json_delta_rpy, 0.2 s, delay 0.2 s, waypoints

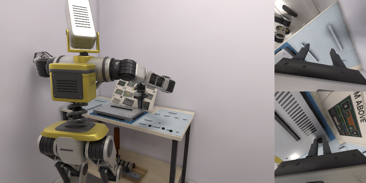R 462 -247 53, 0 0 -100, 77 -64 0, 16. L 510 272 132, -1 -1 -100, 91 40 -1, 70. Base. Camera -740 -379 427, 97 13 -20, 14 -99 3

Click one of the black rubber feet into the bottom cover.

{"right": {"position": {"x": 0.4, "y": -0.5, "z": -4.8}, "rotation": {"roll": 0.0, "pitch": -0.3, "yaw": -0.1}, "grip": 0.08}, "left": {"position": {"x": -0.1, "y": -0.1, "z": 0.1}}}
